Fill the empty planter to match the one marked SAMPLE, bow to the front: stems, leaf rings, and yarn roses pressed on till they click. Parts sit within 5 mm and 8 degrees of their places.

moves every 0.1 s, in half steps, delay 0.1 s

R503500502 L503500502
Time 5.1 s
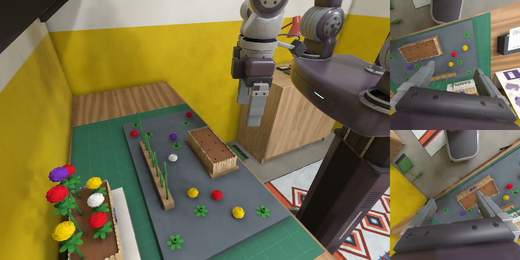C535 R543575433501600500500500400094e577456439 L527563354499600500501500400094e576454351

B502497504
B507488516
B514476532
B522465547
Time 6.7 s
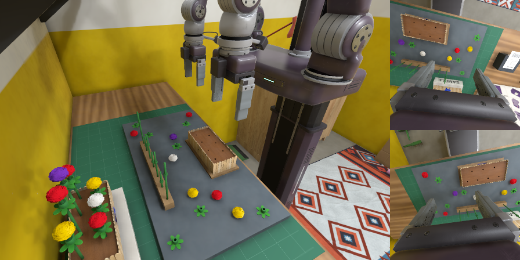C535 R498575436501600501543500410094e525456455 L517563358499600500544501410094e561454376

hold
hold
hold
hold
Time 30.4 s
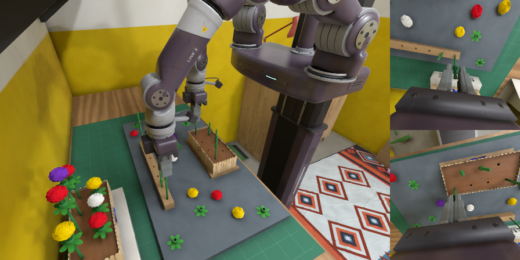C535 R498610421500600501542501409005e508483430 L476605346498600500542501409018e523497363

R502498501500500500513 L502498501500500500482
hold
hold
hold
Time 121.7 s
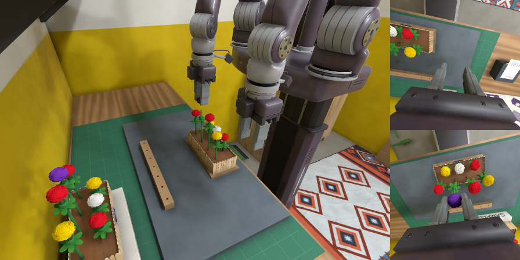C535 R503583408500600500542500409032e523464435 L531582350500600501542501409041e559463367

hold
R502508504
R500520507
R498526506 L501498503
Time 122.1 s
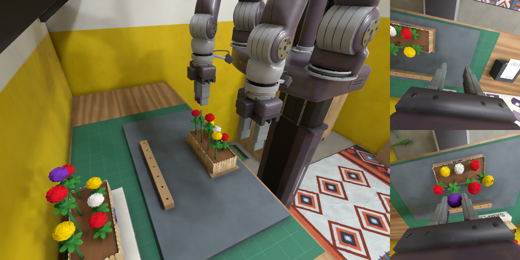C535 R503585408500600500542500409032e522466434 L532582350500600500542500409041e559463367

R501524503
R501522503
R503522502
R506520502
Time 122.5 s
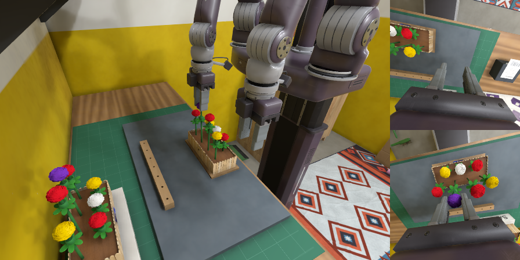C535 R503590409500600500542500409032e520469432 L531582350500600500542500409041e559463367

R507518500
R507520500
R504520501
R505516503
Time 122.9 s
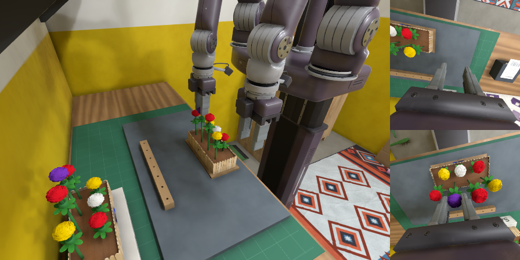C535 R504594408500600500542500409032e519471430 L532582350500600500542500409041e559463367

hold
R501506506
R500500507
R501498506
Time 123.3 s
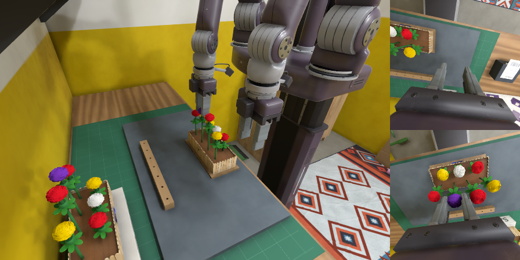C535 R504594408500600499542499409032e519471430 L532582350500600500542500409041e559463367

hold
hold
hold
R501500503502500501510
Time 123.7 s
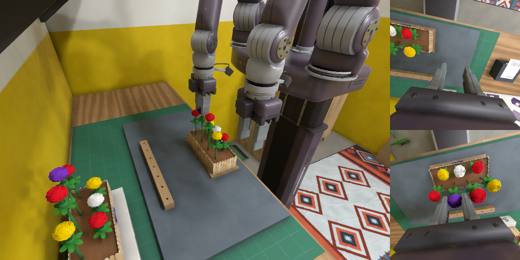C535 R504593408500600499541499409032e520471430 L531582350500600500542500409041e559463367

R499500504503500499509
hold
R501498503500500500500
R502488501
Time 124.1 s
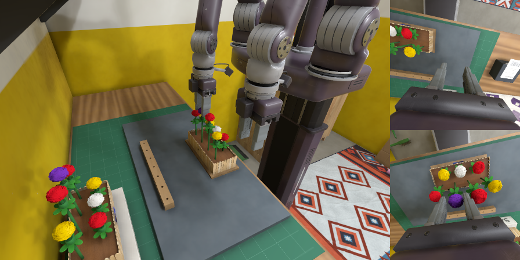C535 R504594409500600500542500409041e519471430 L531582350500600500542500409041e559463367

R503472502
R500454507
R494444517
R484448540
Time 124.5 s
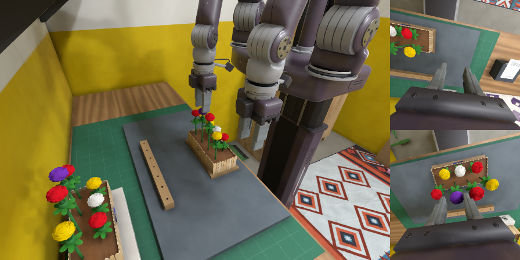C535 R504587409500600500542500409041e522465435 L531582350500600500542500409041e559463367

R470462569
R461478589
R457490599502500501500
R456500600
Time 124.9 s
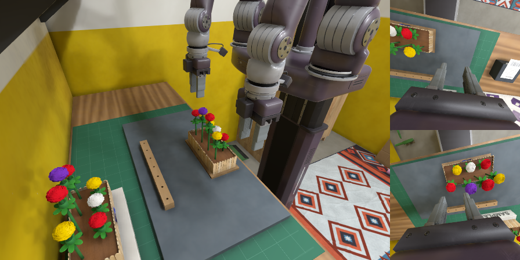C535 R497580423500600499542499409041e520460447 L531582350500600500542500409041e559463367

R459506600
R459506600
R458506597503500502500
R464506584
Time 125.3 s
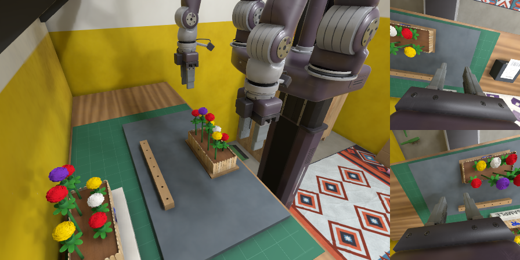C535 R489581443500600499542499409041e514460458 L531582350500600500542500409041e559463367

R475506565
R484504540
R494500517
hold
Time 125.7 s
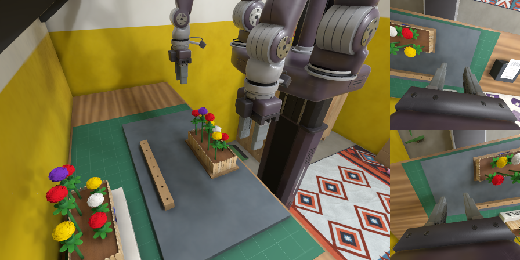C535 R483582454500600499542499409041e511461462 L531582350500600500542500409041e559463367

hold
hold
hold
hold
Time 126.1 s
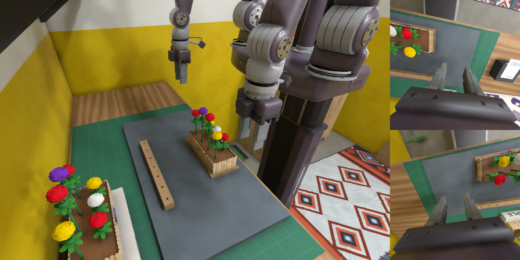C535 R483582454500600500542500409041e511461462 L531582350500600500542500409041e559463367

hold
hold
hold
hold
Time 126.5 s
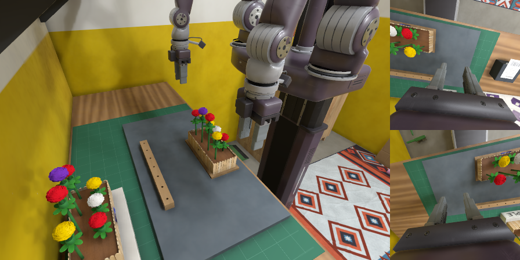C535 R483582455500600500542500409041e511461462 L531582350500600500542500409041e559463367

hold
hold
hold
hold
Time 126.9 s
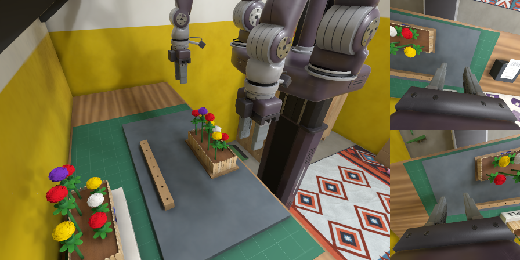C535 R483582455500600500542500409041e511461462 L531582350500600500542500409041e559463367

done
